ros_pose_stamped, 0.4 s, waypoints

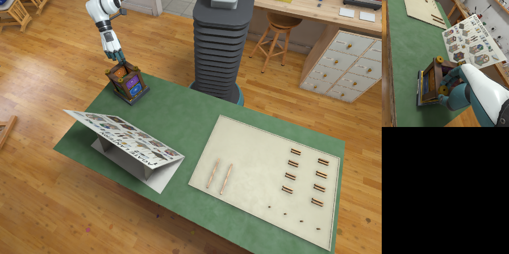R 458 -439 170, 0 0 -100, 82 57 1, 18, tips 15 31 124, 23 64 125, 7 63 125, -10 40 66, -21 39 59. Base. Camera 1091 93 823, -45 -14 -88, -23 97 -4
pose: {position: {x: 0.4582, y: -0.4391, z: 0.1698}, orientation: {x: 0.462, y: 0.887, z: 0.002, w: 0.001}}
gripper: {position: 0.0182}
thumb: {thumb_x: 0.0150, thumb_y: 0.0306, thumb_z: 0.1240}
index: {index_x: 0.0234, index_y: 0.0643, index_z: 0.1251}
middle: {middle_x: 0.0066, middle_y: 0.0633, middle_z: 0.1252}
ring: {ring_x: -0.0096, ring_y: 0.0403, ring_z: 0.0657}
little: {little_x: -0.0213, little_y: 0.0391, little_z: 0.0590}
base: {forward: 0.0000, left: 0.0000, turn_left: 0.000}

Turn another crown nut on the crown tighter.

pose: {position: {x: 0.4583, y: -0.4385, z: 0.1697}, orientation: {x: 0.462, y: 0.887, z: 0.003, w: 0.001}}
gripper: {position: 0.0009}
thumb: {thumb_x: 0.0191, thumb_y: 0.0658, thumb_z: 0.1083}
index: {index_x: 0.0215, index_y: 0.0476, index_z: 0.1194}
middle: {middle_x: 0.0055, middle_y: 0.0467, middle_z: 0.1176}
ring: {ring_x: -0.0095, ring_y: 0.0403, ring_z: 0.0608}
little: {little_x: -0.0210, little_y: 0.0396, little_z: 0.0551}
